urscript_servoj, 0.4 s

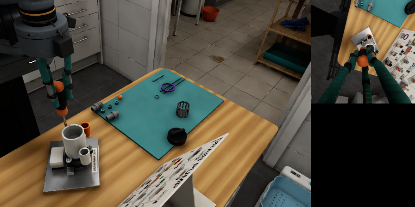R joints -31 41 -9 134 -16 64 -4, 393 51 243, 1 2 -100, 41 91 2, 31. Torso joints 777. Base. Camera 880 -180 672, -47 60 -65, 74 67 8
servoj([-0.5364, 0.7160, -0.1649, 2.3472, -0.2752, 1.1166, -0.0742])
rq_move(194)
set_torso([0.777])
set_base([0.000, 0.000, 0.0000])

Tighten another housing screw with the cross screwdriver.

servoj([-0.3853, 0.4548, -0.1869, 2.3665, -0.2873, 1.1377, -0.9037])
rq_move(218)
set_base([0.000, 0.000, -0.0001])
